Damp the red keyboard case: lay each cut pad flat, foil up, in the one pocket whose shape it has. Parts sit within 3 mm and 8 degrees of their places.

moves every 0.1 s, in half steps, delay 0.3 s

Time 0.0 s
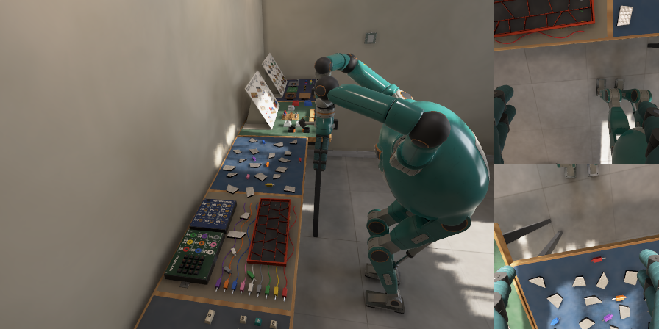C531 R579637580499600500466499406126t500425646i512574647m488574647e623593639 L557629472500600499535500594126t500575645i512426647m488426647e613587425

hold
B501501501
B504505505
B509510511
B514516517
B518520521
B522525526
B525529530
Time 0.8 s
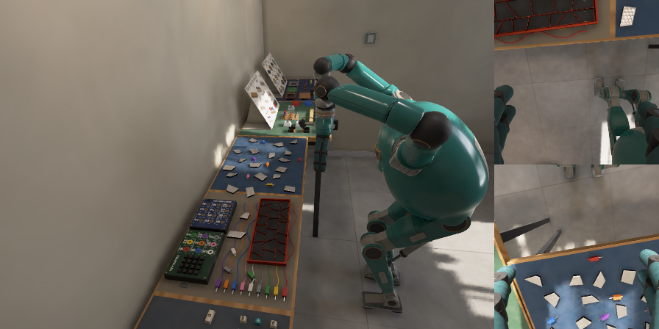C531 R575637576499600500468499405126t500425646i512574647m488574647e615593635 L556629468500600499532501595126t500575645i512426647m488426647e611587421

B527532533
B529534536
B531536538
B532538540
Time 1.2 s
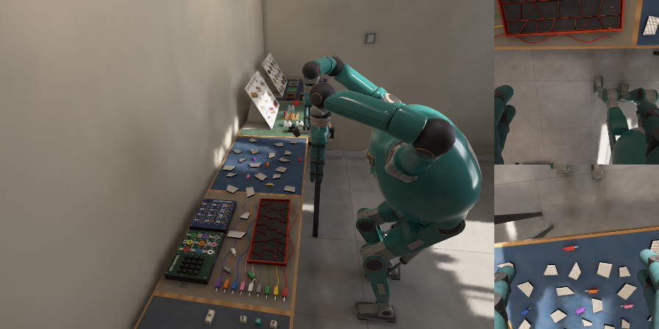C531 R558637560499600500476499403126t500425646i512574647m488574647e593593621 L548629451500600499525501597126t500575645i512426647m488426647e607587407

B533539540
B533539540
B532537539
B530536538
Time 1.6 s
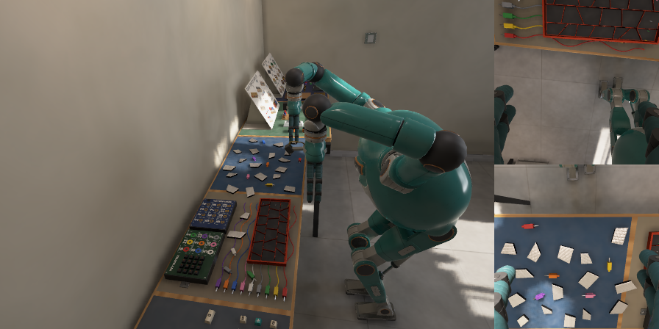C531 R537637536499600499487499401126t500425646i512574647m488574647e564593600 L540629426500600499513500599126t500575645i512426647m488426647e604587389

B529534536
B527531532
B524527528
B520523524
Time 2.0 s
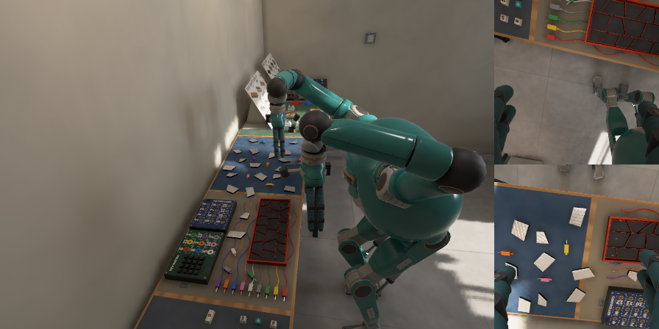C531 R519637509499600500499500400126t500425646i512574647m488574647e539593576 L535629400500600500502500600126t500575645i512426647m488426647e603587371

B516518520
B512514515
B508509510
hold
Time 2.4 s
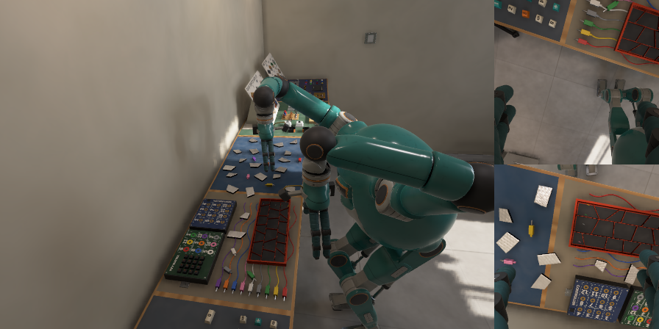C531 R509637488500600500507500400126t500425646i512574647m488574647e524593559 L533629381501600500494500600126t500575645i512426647m488426647e603587359

hold
hold
hold
hold
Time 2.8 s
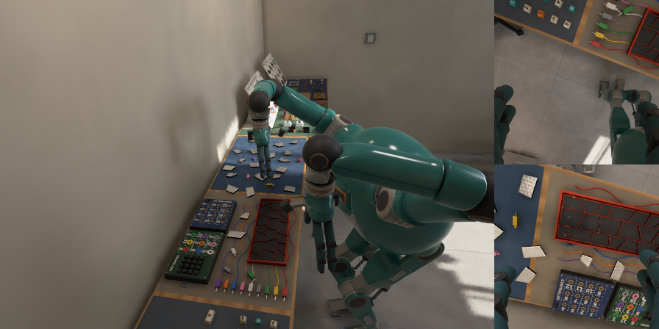C531 R506637482500600500509500400126t500425646i512574647m488574647e521593555 L533629375501600500491500600126t500575645i512426647m488426647e603587357

hold
hold
hold
hold
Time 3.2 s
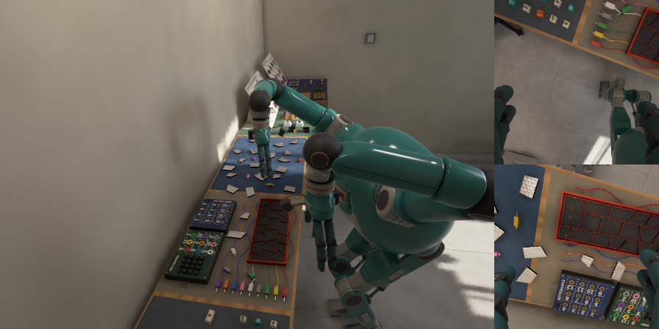C531 R506637482499600499509499400126t500425646i512574647m488574647e521593555 L533629376501600500491500600126t500575645i512426647m488426647e603587357

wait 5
R496502505t500503500i500497500m500497500
R492506509t500512500i500489500m500489500
R481514518500504500500i500488500m500488500
R474520526500506500500t500510499i500489499m500489499
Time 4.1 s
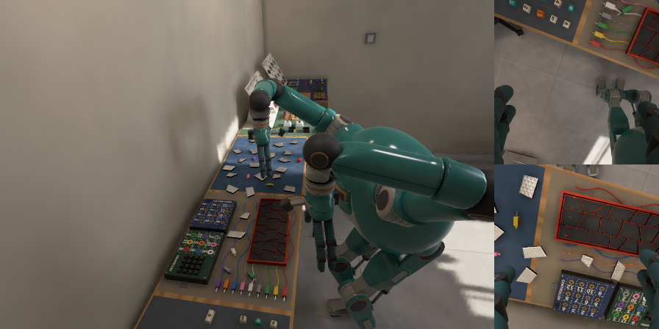C531 R506637483499600499509499400126t500426646i512573647m488573647e521594555 L533629376501600500491500600126t500575645i512426647m488426647e603587357

R472522529500508500500t500507499i500490499m500490499
R472524529500510500500t500506500i500489500m500489500
R473526528500510500500t500506500i500488500m500488500
R474526526500512500500t500506500i500487498m500487498
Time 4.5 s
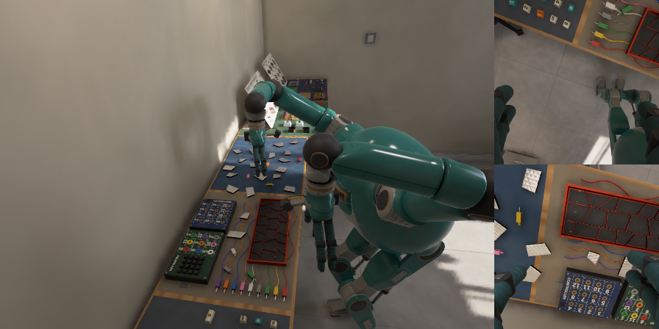C531 R501641488500600499505499400102t500439645i512558647m488558647e521596559 L533629376501600500491500600126t500575645i512426647m488426647e603587357

R476526527500514500500t500507500i500488494m500488494
R476528527500514500500t500508500i500487488m500487488
R476530527500514500500t500509499i500488486m500488486
R475530524500514500500t500509496i500491490m500491490e503512519
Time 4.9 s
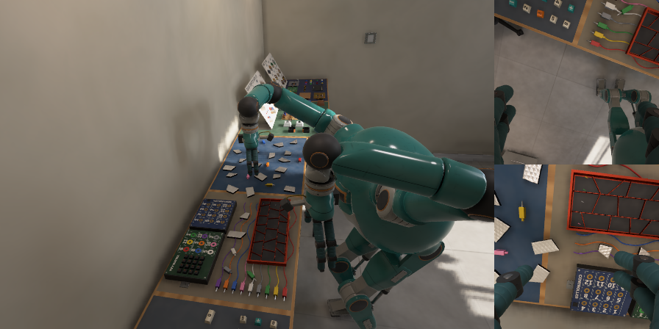C531 R495646493500600499496499400079t500446645i512543644m488543644e521600563 L533629376501600500491500600126t500575645i512426647m488426647e603587357

R475530524500514500500t500510492i500497495m500497495e504506515
R476530525500514500500t500510488i500498498m500498498e503510514
R476530525500514500500t500512489
R476530525499514502500t500510498i500495499m500495499
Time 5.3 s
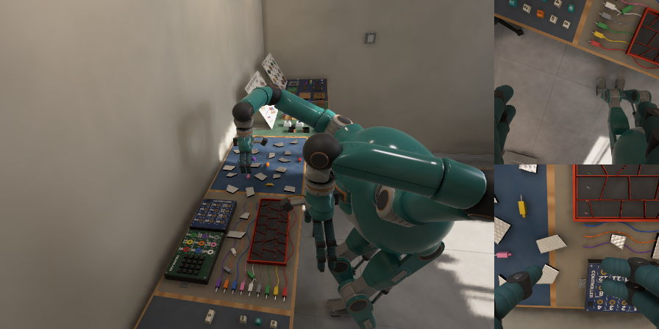C531 R490653499500600499486499401055t500458642i512530631m488530631e521603567 L533629376501600500491500600126t500575645i512426647m488426647e603587357

R477532523499514502500t500496504i500499500m500499500
R479534524500514500500t500497500
R477532523500516500500t500500494
R477532523500516500500t500504493
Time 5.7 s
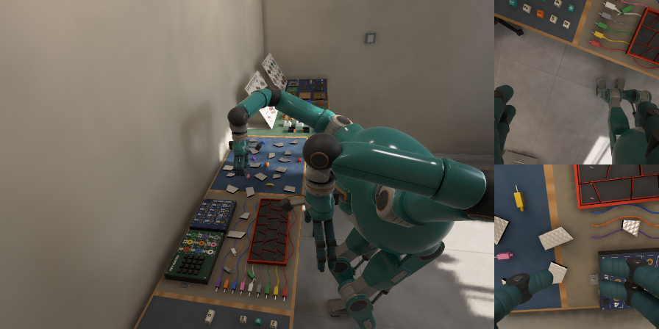C531 R485659504499600499476498403042t500469635i512527630m488527630e521606570 L533629376501600500491500600126t500575645i512426647m488426647e603587357

R477532523500514500500t500505497i500496499m500496499
R479532524500514500500t500510497i500491497m500491497
R480534522500516500500t500502499i500499500m500499500
R480534522500516500500t500498500i500504501m500504501
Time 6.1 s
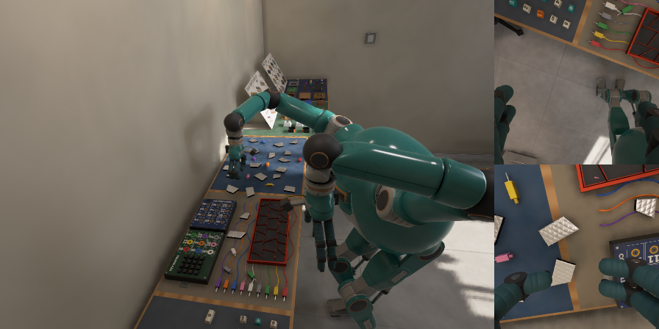C531 R480666509500600499465499406042t500469630i512528630m488528630e521610573 L533629376501600500491500600126t500575645i512426647m488426647e603587357

R478534521500516500500
R478534521499516502500e500506504
R480534522499516502500e500506504
R481534520500518500500
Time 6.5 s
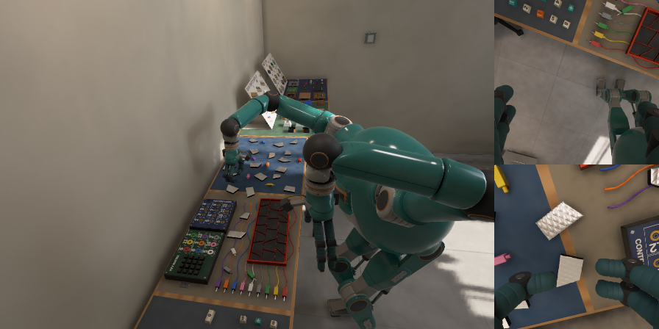C531 R475674514500600498454498411040t500471629i512527630m488527630e520613574 L533629376501600500491500600126t500575645i512426647m488426647e603587357

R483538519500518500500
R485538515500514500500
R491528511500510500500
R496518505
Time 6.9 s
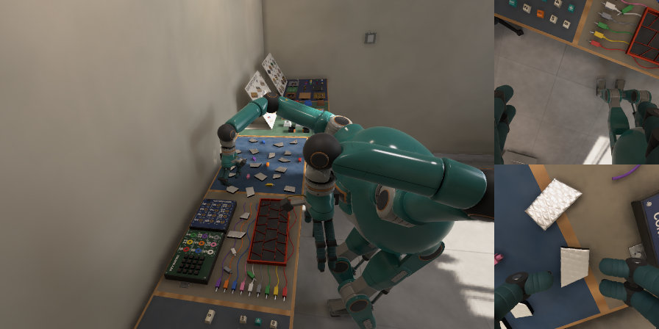C531 R471682518499600498443498418042t500470630i512529630m488529630e520616575 L533629376501600500491500600126t500575645i512426647m488426647e603587357

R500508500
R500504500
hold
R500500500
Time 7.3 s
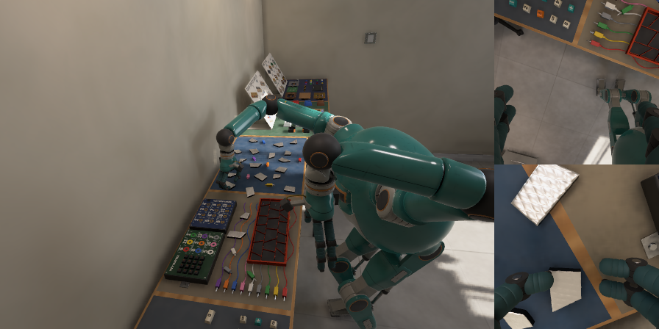C531 R469686520499600498439498421042t500470630i512529630m488529630e520618575 L533629376501600500491500600126t500575645i512426647m488426647e603587357

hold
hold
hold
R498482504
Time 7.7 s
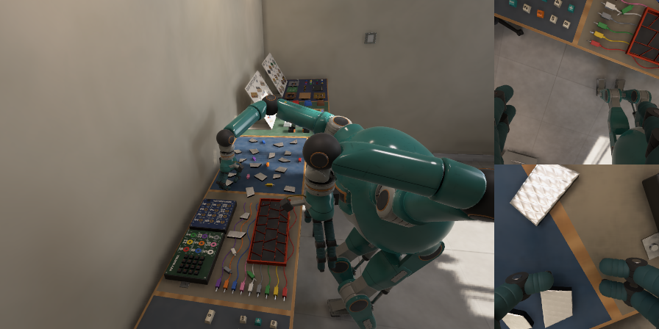C531 R469686520499600498439498421042t500470630i512529630m488529630e520618575 L533629376501600500491500600126t500575645i512426647m488426647e603587357

R493466512500502500500
R472474551500504500500
R456498583500506500500
R463522576
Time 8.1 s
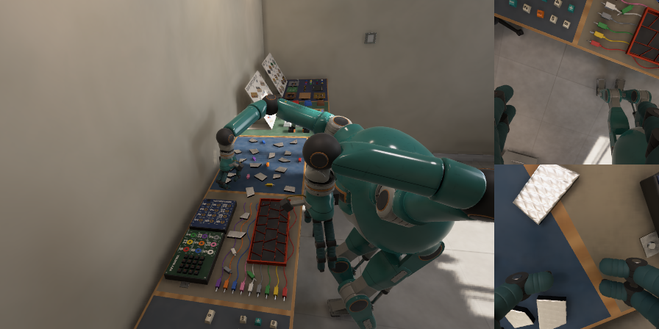C531 R469682521499600498439498421042t500470630i512529630m488529630e520617576 L533629376501600500491500600126t500575645i512426647m488426647e603587357

R480530541e503508508
R492520514
hold
hold
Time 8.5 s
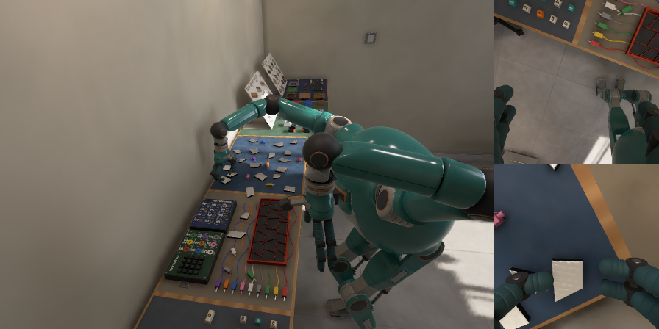C531 R462685534500600498437498422042t500470630i512529630m488529630e522619579 L533629376501600500491501600126t500575645i512426647m488426647e603587357

hold
R496498509502502501500
R492494518502504501500
R491498522500504500500
R492504518500504500500
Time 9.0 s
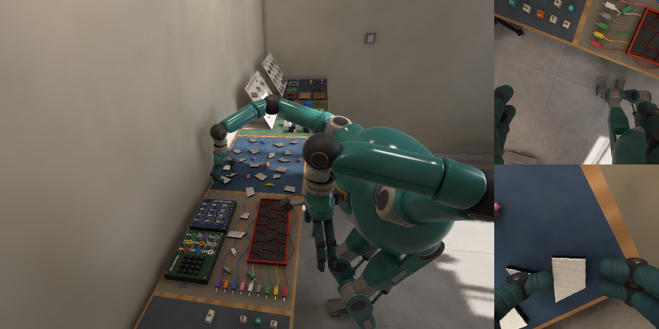C531 R461686535499600499437498423042t500470630i512529630m488529630e522619579 L533629376501600500491500600126t500575645i512426647m488426647e603587357

R495506511
hold
R499500502
hold
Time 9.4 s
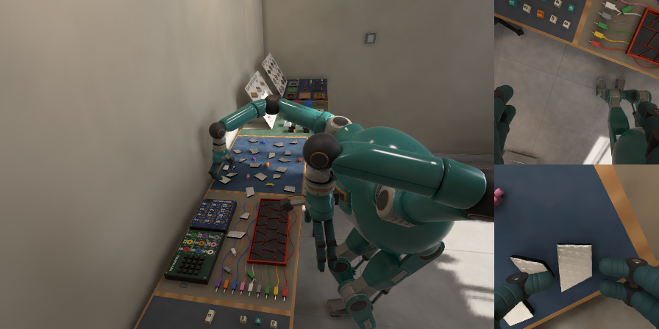C531 R459686539499600499434499425042t500470630i512529630m488529630e522619580 L533629376501600500491500600126t500575645i512426647m488426647e603587357

R500502500
R501514498
R501526498
R500530500
R498524499
R500514500497500501500
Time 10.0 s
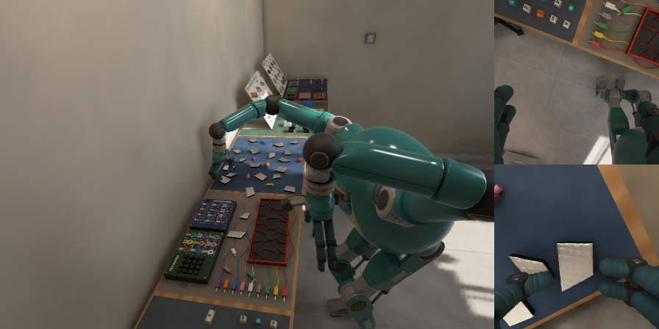C531 R459688539499600499434499424042t500470630i512529630m488529630e522621580 L533629376501600500491500600126t500575645i512426647m488426647e603587357

R500506500
R500506500500500500500
R500504500t500506501i500496500m500496500
Rt500507501i500490500m500490500
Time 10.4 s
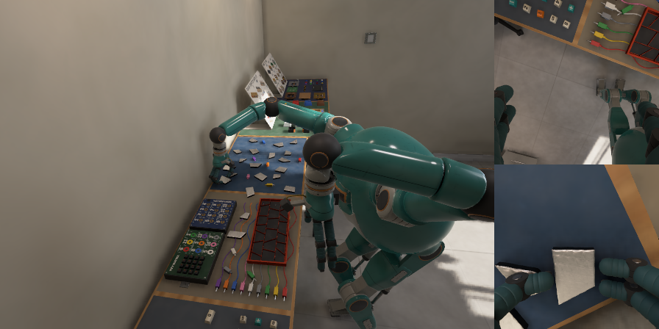C531 R459691539498600498434498425041t500470629i512529630m488529630e522622580 L533629376501600500491500600126t500575645i512426647m488426647e603587357

Ri500495500m500495500
Rt500503500i500495500m500495500
Rt500500499i500500499m500500499
Rt500502498i500498499m500498499
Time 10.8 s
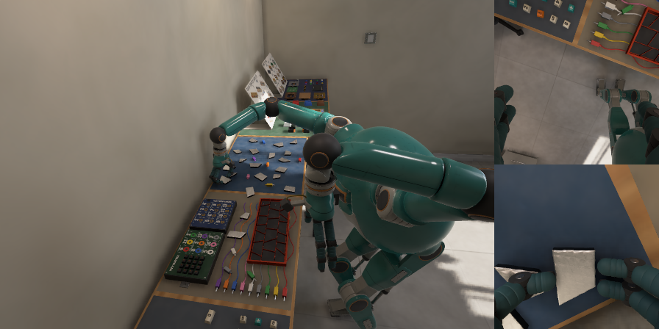C531 R459691539499600499434498425033t500474630i512524631m488524631e522622580 L533629376501600500491500600126t500575645i512426647m488426647e603587357

hold
Rt500503499i500497499m500497499
Ri500497500m500497500
hold
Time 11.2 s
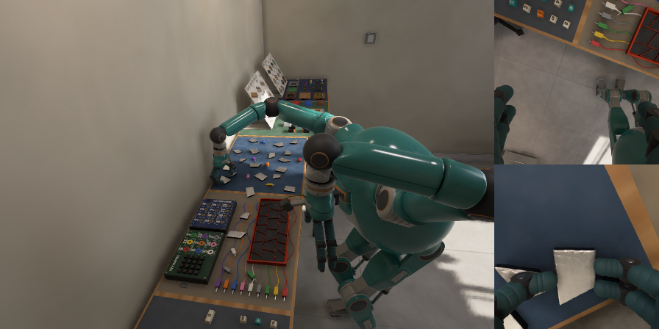C531 R459692539498600499434498425033t500473629i512524630m488524630e522622580 L533629376501600500491500600126t500575645i512426647m488426647e603587357

hold
R503488499500492500500
R507472490500482500500
R520458459500458500500t500504499i500497499m500497499
R536456426498434499500e496478485
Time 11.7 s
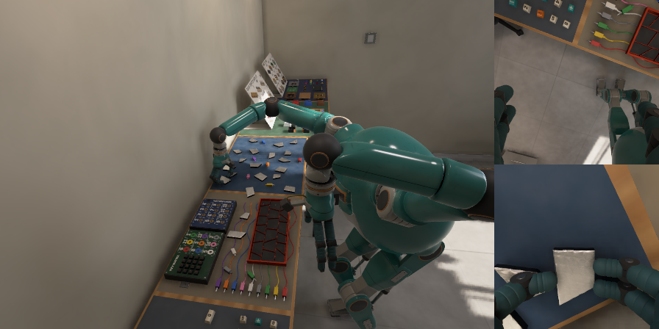C531 R459691539499600499436498423032t500473629i512523631m488523631e522622580 L533629376501600500491500600126t500575645i512426647m488426647e603587357

R546462407498424499500e491476476
R552474398500428500500
R556484394501434498500
R557490392501436498500
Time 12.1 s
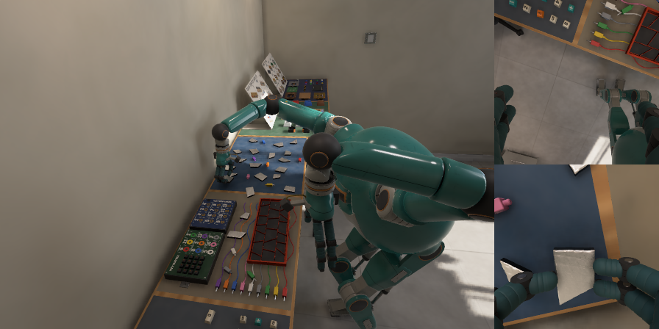C531 R466682525499600498473497404032t500474629i512523631m488523631e521618578 L533629376501600500491500600126t500575645i512426647m488426647e603587357

R555492391498438499500e472492442
R555494391498440499500e474492439
R558496390498442499500e473494430
R558500390498440499500
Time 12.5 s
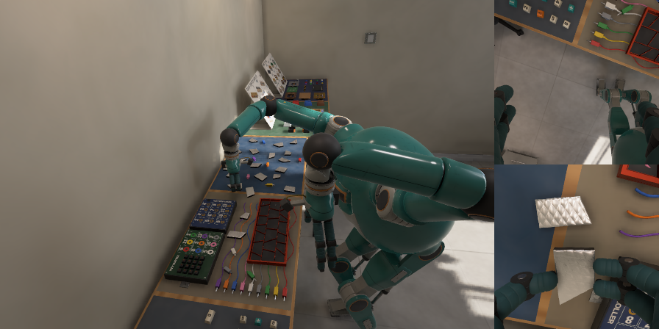C531 R478680502500600498522498402032t500474629i512523631m488523631e516616568 L533629376501600500491501600126t500575645i512426647m488426647e603587357

R556500389498440499500
R556502389500440500500
R556504389500440500500e485502402
R557508392498438499500e492502403
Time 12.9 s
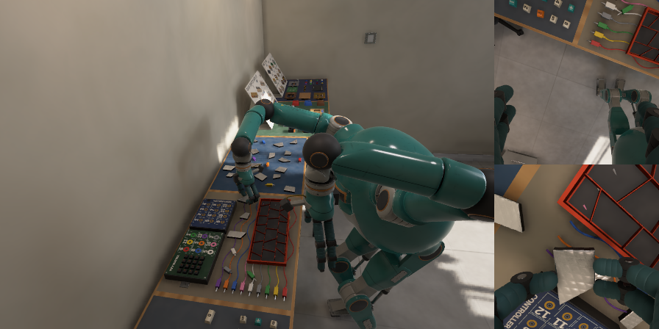C531 R491679479501600499562498421032t500474629i512523631m488523631e510616551 L533629376501600499491501600126t500575645i512426647m488426647e603587357

R556514395498436499500
R551520402498436499500
R536524431498450499500
R520522463498468499500
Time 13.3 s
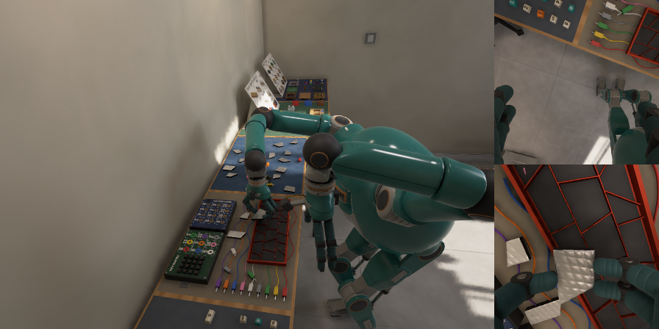C531 R503681455502600500591498458032t500474629i512523631m488523631e508617530 L533629376501600499491501600126t500575645i512426647m488426647e603587357

R506514485
R502506496499496502500
hold
hold
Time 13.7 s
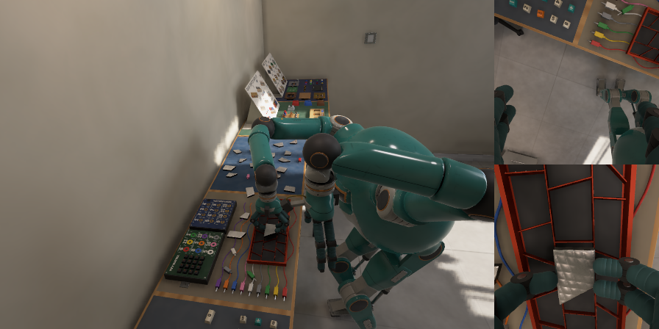C531 R509686445502600500599498483032t500474629i512523631m488523631e509622520 L533629376501600500491501600126t500575645i512426647m488426647e603587357

hold
hold
R497508501
R497516501
R500520500
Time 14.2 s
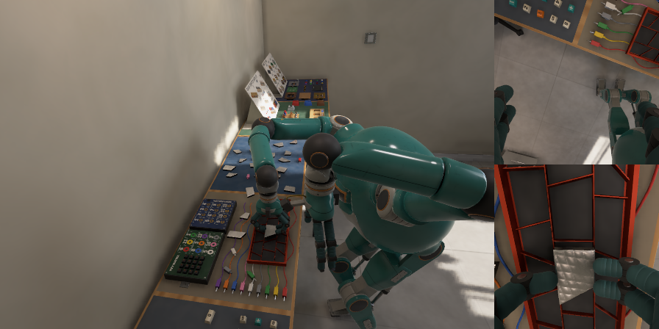C531 R509686445501600500599499483032t500474629i512523631m488523631e509622520 L533629376501600500491500600126t500575645i512426647m488426647e603587357

R502520501t500503499i500498499m500498499
Rt500501500i500499500m500499500
R500504500t500499500i500501500m500501500
Rt500498500i500502500m500502500
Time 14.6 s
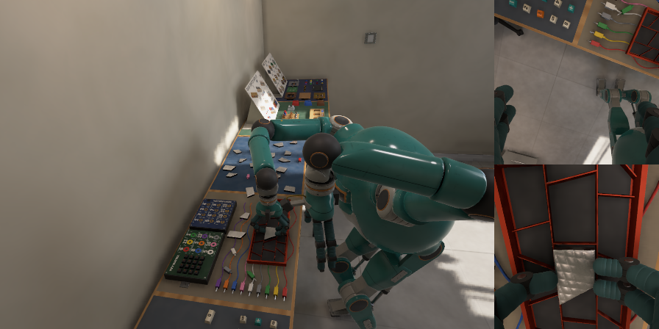C531 R508690445501600500599499483032t500474629i512523631m488523631e508624520 L533629376501600500491500600126t500575645i512426647m488426647e603587357

Rt500496500i500504500m500504500
Rt500498500i500503500m500503500
Ri500503500m500503500
Ri500501500m500501500
Rt500501500
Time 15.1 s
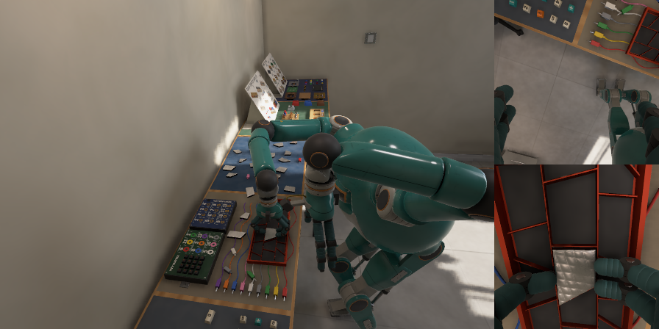C531 R508690445501600500599499483037t500471629i512526631m488526631e508624520 L533629376501600500491500600126t500575645i512426647m488426647e603587357

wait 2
R498482504500508500500t500498500i500502500m500502500e502482505
R498466514500522500500t500498500
R497456547500552500500
R496458581500578500500e501462585
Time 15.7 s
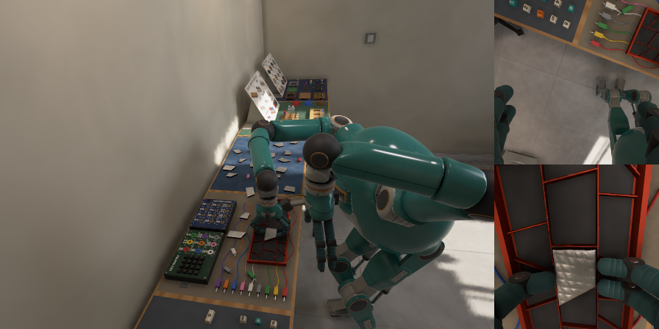C531 R508689445501600500598499481039t500471629i512527631m488527631e508623520 L533629376501600500491500600126t500575645i512426647m488426647e603587357

R494466606500586500500e506460607
R494478619503584499500e513470617
R494486626503582499500e522480622
R493492628501580498500e533484627
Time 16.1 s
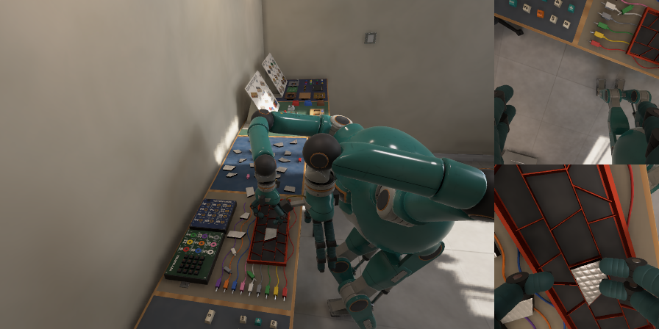C531 R507680461501600498578498437042t500470629i512529631m488529631e509615536 L533629376501600500491500600126t500575645i512426647m488426647e603587357

R494496630501576498500e543488623
R494498630503574499500e552494618
R494502630503574499500e562498614
R492504629502574501500e572498607
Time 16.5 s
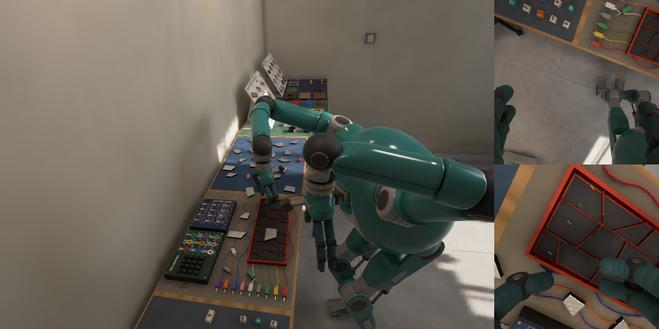C531 R506678488500600498529498404042t500470629i512529631m488529631e516611563 L533629376500600500491500600126t500575645i512426647m488426647e603587357

R493508628502576501500
R493510628500576500500
R495518624500580500500
R495524613503578499500
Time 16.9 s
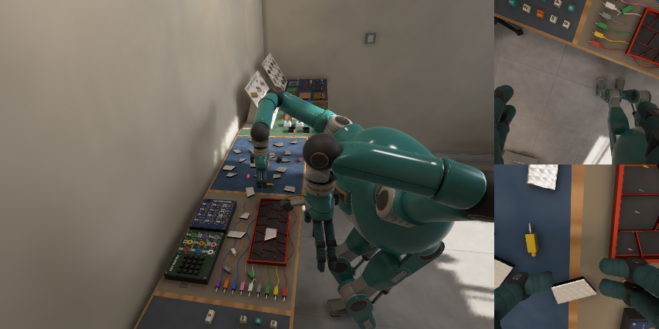C531 R504679516499600498474498404042t500470629i512529631m488529631e531611587 L533629376500600500491500600126t500575645i512426647m488426647e603587357

R497528579503558499500
R497528542502536501500
R498518514502516501500
hold
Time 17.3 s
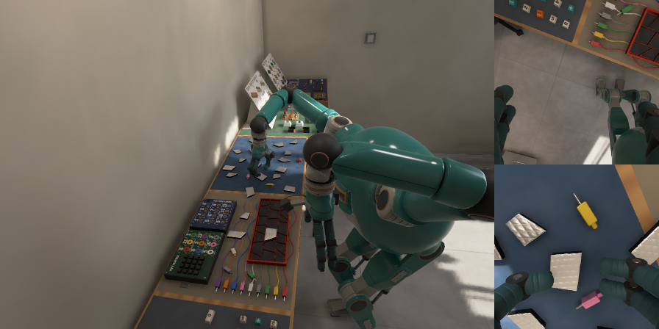C531 R503684539499600498428498430042t500470629i512529631m488529631e546615601 L533629376500600500491500600126t500575645i512426647m488426647e603587357

R500500500500500500500
hold
R500502500
R498512499
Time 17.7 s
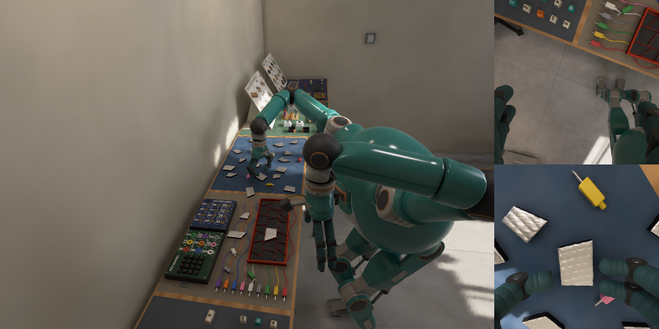C531 R503686541498600499423498436042t500470629i512529631m488529631e547616602 L533629376501600500491500600126t500575645i512426647m488426647e603587357

R497524501
R497528501
R498524499
R500514500
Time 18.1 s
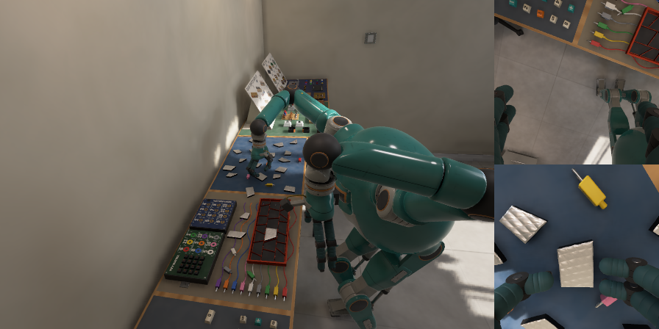C531 R503689541498600499423498436042t500470629i512529631m488529631e547616602 L533629376501600500491500600126t500575645i512426647m488426647e603587357

R500504500
hold
Rt500506500i500495500m500495500
hold
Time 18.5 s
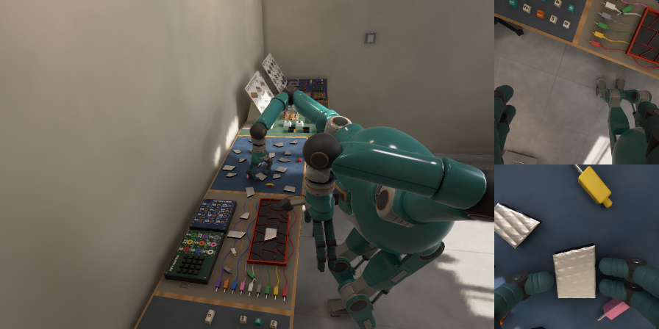C531 R503692541498600499423498436042t500470629i512529631m488529631e546617601 L533629376501600500491500600126t500575645i512426647m488426647e603587357

Rt500506500i500495500m500495500
Ri500495500m500495500
Rt500499499i500499499m500499499
Rt500501498i500497498m500497498
hold
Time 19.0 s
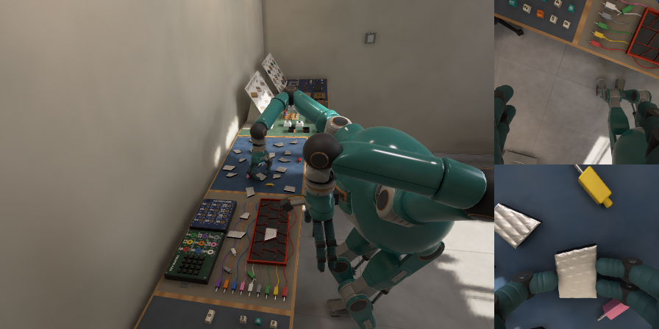C531 R503692541498600499423498436033t500474630i512525631m488525631e546617601 L533629376501600500491500600126t500575645i512426647m488426647e603587357

Rt500503499i500497499m500497499
Rt500504499i500498500m500498500
hold
hold
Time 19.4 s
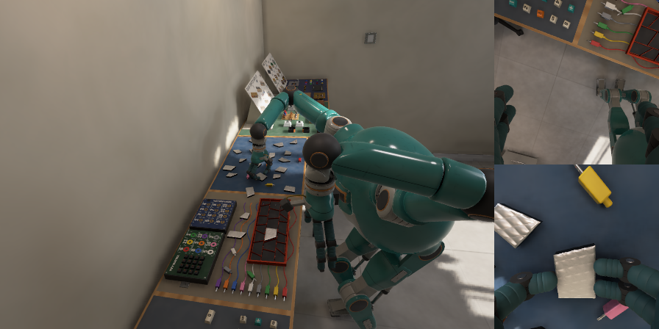C531 R503692541498600499423498436033t500473629i512524630m488523630e546617601 L533629376501600500491500600126t500575645i512426647m488426647e603587357

R499484497500492500500i500497499m500497499
R500468489500480500500e497486492
R503458462500452500500e482478481
R506456435500426500500e461482468
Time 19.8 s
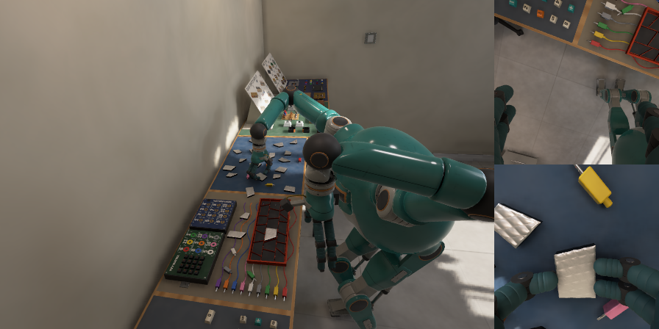C531 R503691541498600499425498434032t500474629i512524631m488524631e546617601 L533629376501600500491500600126t500575645i512426647m488426647e603587357

R507464412501416498500
R508478401499416497500
R509486393498418499500
R510490391498422499500e432488421
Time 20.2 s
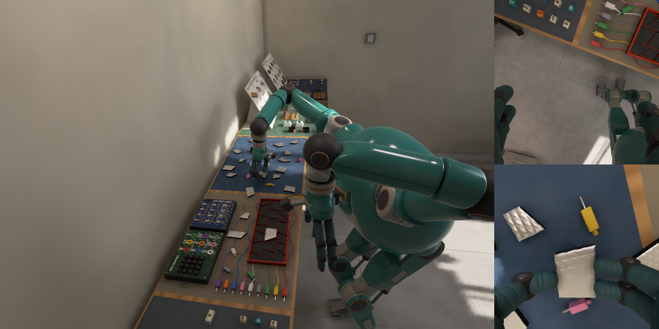C531 R504682529499600499463498407032t500474629i512524631m488524631e539613595 L533629376501600500491501600126t500575645i512426647m488426647e603587357

R510494389498424499500
R511496387498424499500
R512498386498424499500
R509502387498424499500e449506395
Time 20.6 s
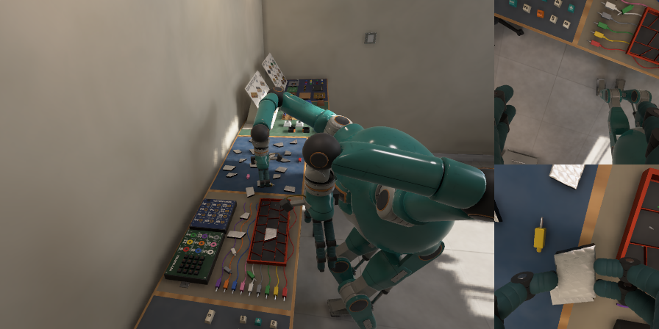C531 R506680505501600498521498402032t500474629i512524631m488524631e524611578 L533629376501600499491501600126t500575645i512426647m488426647e603587357

R509506387497424501500e459506393
R510510389497422501500
R511516394499420502500
R509520404498422499500
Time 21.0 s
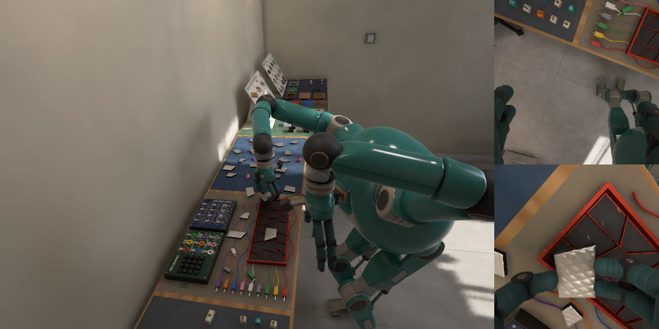C531 R508680481502600499571498429032t500474629i512524631m488524631e512613556 L533629376501600499491501600126t500575645i512426647m488426647e603587357

R507524433498440499500
R504524465497464501500
R501514487499484502500e500500485
Re501496498
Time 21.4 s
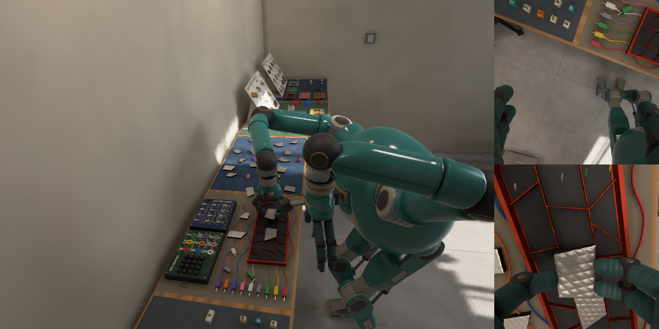C531 R511684461503600500597497476032t500474629i512524631m488524631e508619536 L533629376501600500491501600126t500575645i512426647m488426647e603587357

hold
hold
hold
hold
